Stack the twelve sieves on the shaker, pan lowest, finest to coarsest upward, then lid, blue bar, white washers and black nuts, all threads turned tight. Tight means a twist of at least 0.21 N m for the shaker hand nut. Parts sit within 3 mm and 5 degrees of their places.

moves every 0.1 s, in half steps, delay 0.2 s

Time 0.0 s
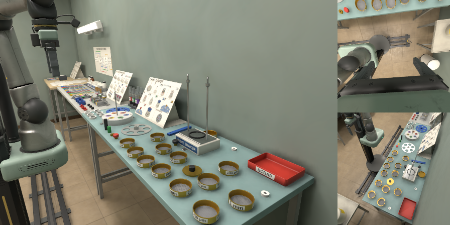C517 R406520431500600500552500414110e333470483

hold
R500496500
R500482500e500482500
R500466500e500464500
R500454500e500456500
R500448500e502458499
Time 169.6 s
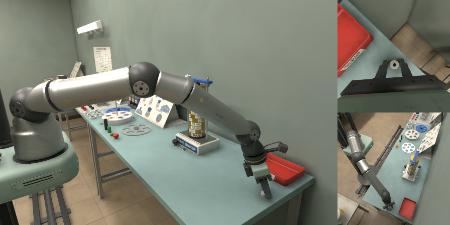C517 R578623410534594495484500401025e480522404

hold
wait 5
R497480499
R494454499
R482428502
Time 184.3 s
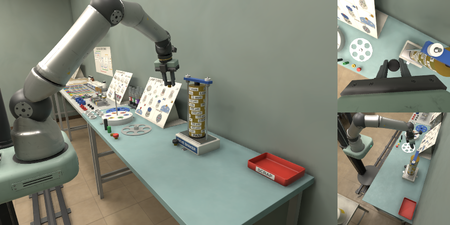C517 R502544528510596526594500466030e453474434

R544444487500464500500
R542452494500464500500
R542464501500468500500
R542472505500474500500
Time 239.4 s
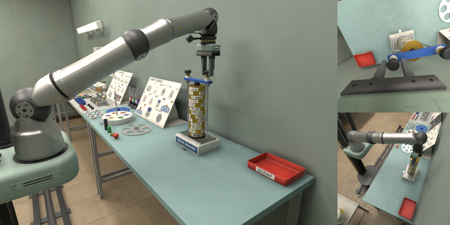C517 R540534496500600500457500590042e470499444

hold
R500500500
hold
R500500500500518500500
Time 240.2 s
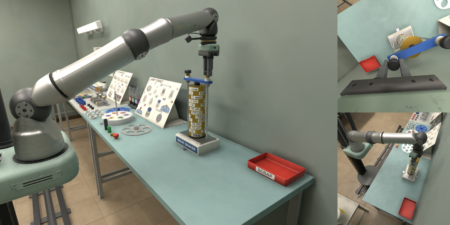C517 R540534496500600500496500600031e470498444

R500500500500610500500e500498500
R500500500500610500500
R500500500500610500500
R499500498500610500500
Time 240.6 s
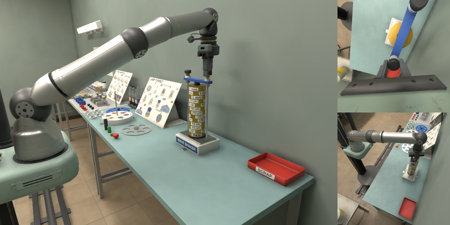C517 R540534496500600500578500563031e469497444

R499500498500610500500
R499500498500610500500
R499500498500610500500e498498501
R497500499500608500500
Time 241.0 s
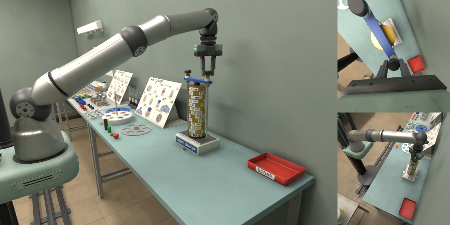C517 R540534496500600500600500494031e468496445

R497500499500610500500
R497500499500610500500
R497500499500610500500
R497500499500610500500
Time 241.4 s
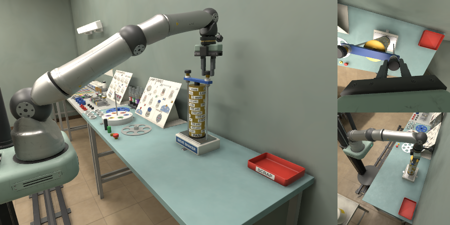C517 R541534496500600500563500423031e467495446

R497500499500610500500e499496498
R497500499500608500500
R497500499500608500500
R497500499500610500500
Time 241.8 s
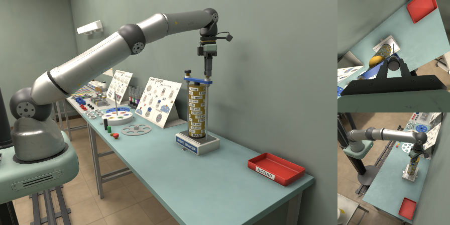C517 R541534496500600500486500401031e467494447

R497500499500610500500
R497500502500610500500
R498500501500610500500
R498500501500610500500
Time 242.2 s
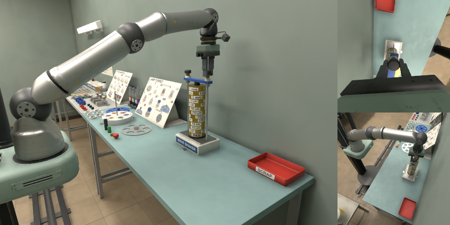C517 R540534496500600500412500453031e466493448

R498500501500610500500e494496499
R498500501502608499500
R498500501500608500500
R498500501500592500510
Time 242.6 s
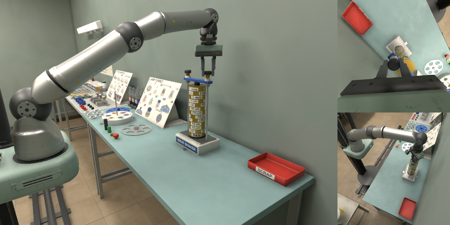C517 R540534496500600500403500523031e465492449

R498498501500550500500
R500500500500516500500
hold
R500500500500482500500
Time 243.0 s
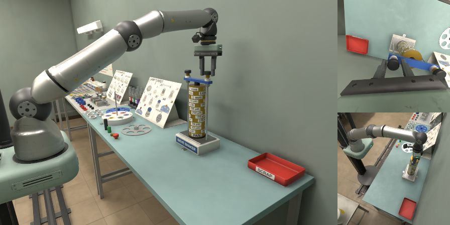C517 R540534496500600500422500562041e464492450

R500500500500438500500
R500500500500404500500
R500500500500392500500e507504488
R500500500500390500500
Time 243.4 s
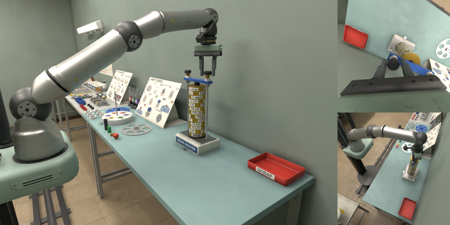C517 R540534496500600500403500526041e464492450

R502500499500390500500
R500500500500390500500
R498500501500392500500
R500500500500392500500
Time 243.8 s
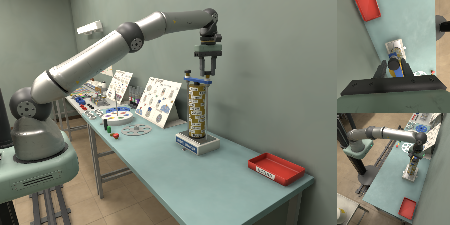C517 R540534496500600500416500446041e466493448

R500500500500390500500e506508491
R502500499500390500500
R502500499500390500500
R498500501500390500500
